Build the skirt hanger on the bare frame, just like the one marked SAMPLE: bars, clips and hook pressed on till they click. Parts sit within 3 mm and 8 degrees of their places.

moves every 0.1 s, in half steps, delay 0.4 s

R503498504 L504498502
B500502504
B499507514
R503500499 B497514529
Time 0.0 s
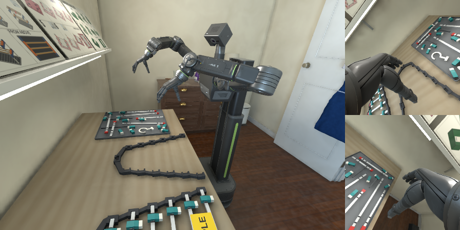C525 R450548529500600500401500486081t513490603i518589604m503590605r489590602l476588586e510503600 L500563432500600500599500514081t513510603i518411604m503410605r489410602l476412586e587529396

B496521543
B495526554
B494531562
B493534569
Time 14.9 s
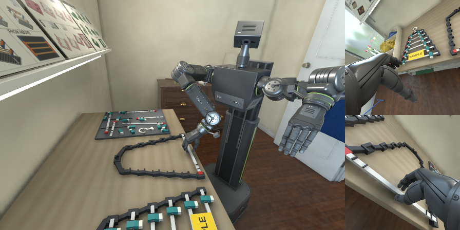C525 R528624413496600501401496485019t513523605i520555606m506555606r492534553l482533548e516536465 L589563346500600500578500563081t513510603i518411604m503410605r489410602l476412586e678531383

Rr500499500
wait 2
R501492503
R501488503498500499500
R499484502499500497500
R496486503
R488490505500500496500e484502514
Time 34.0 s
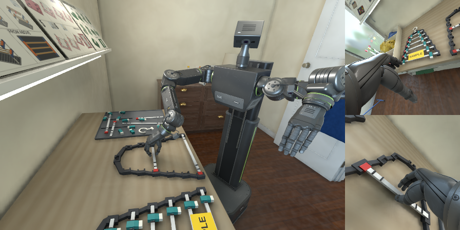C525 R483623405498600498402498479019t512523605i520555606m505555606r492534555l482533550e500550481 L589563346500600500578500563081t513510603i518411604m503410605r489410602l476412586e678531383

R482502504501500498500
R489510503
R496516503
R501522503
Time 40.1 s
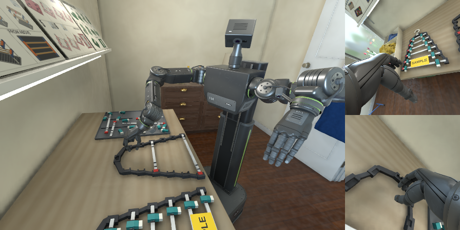C525 R457615404500600500402500480020t513523605i520555606m505556606r492534555l482533550e481545482 L573563337500600500579500562081t513510603i518411604m503410605r489410602l476412586e663530373

R408498628500498500500e492502604
R406498627500498500500e498502594
R406498627500498500500e503504585
R406500627500498500500e507502576
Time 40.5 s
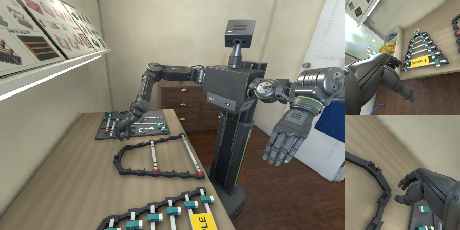C525 R441615426500600500402500478020t513523605i520555606m505556606r492534555l482533550e475543501 L573563337500600500579500562081t513510603i518411604m503410605r489410602l476412586e663531373

R406500627500498500500
R407498625
R415498618501498503500
R424500605501498503500
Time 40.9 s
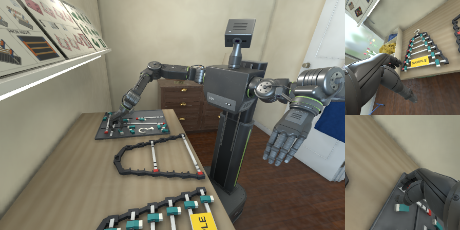C525 R425615448500600500403500477020t513523605i520555606m505556606r492534555l482533550e474543520 L573563337500600500579500562081t513510603i518411604m503410605r489410602l476412586e663530373

R442506580
R460514554
R480516530
R493514514
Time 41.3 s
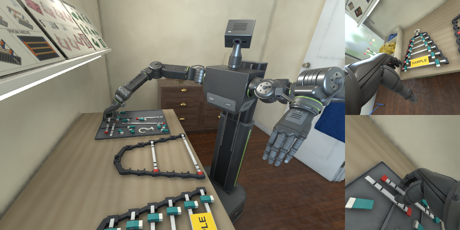C525 R408615470501600500403501475020t513523605i520555606m505556606r492534555l482533550e476545531 L573563337500600500579500562081t513510603i518411604m503410605r489410602l476412586e663531372

Re497500494
R502502501
R502500501500498500500
hold
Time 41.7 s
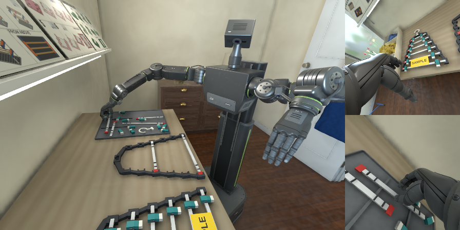C525 R400617481500600500403500475020t513523605i520555606m505556606r492534555l482533550e477548533 L573563337500600500579500562081t513510603i518411604m503410605r489410602l476412586e663531372

hold
hold
hold
hold
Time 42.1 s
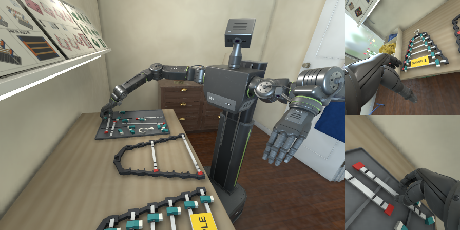C525 R399618482500600500403500475020t513523605i520555606m505556606r492534555l482533550e476548533 L573563337500600500579500562081t513510603i518411604m503410605r489410602l476412586e663530372

R503498499
hold
hold
R503498499
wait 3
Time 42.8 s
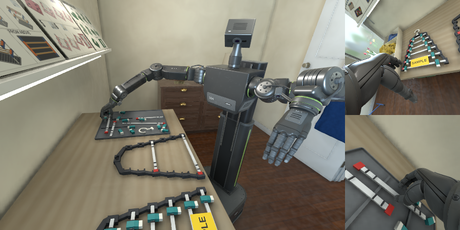C525 R399618482500600500403500474020t513523605i520555606m505556606r492534555l482533550e476548533 L573563337500600500579500562081t513510603i518411604m503410605r489410602l476412586e663530372

R502504501500502500500
R501510503
R503520504500502500500
R503528504
R502524501
R502516501t500503500i500495500m500497500
R502508501t500506500i500493500m500494500
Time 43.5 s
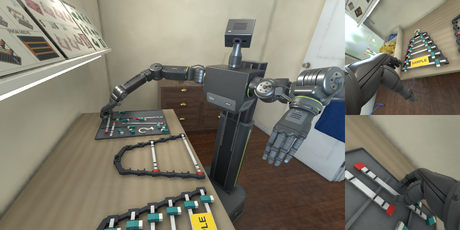C525 R399619481500600500403500475020t513523605i520555606m505556606r492534555l482533550e476548533 L573563337500600500579500562081t513510603i518411604m503410605r489410602l476412586e663530372

hold
R502500501t500505500i500493500m500494500
Rt500501500m500494500
Ri500498499m500494500
